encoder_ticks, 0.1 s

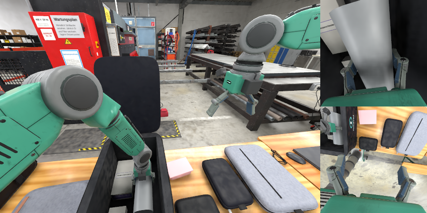R joints 142 43 56 112 -55 -83 55, 428 -259 1313, 0 0 -100, 0 -100 0, 116. L joints 110 -19 19 91 -34 -22 58, 455 49 908, 0 0 -100, 3 -100 0, 79. Torso joints 488. Base. Camera 136 -10 1518, 87 -6 -49, -7 -100 0
3663,2537,2690,3317,1422,1100,2679,116,3301,1837,2266,3085,1660,1801,2705,79,488,0,0,2048

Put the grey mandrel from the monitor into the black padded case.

3663,2537,2690,3318,1422,1100,2679,116,3212,1838,2246,3023,1584,1814,2758,69,488,0,0,2048
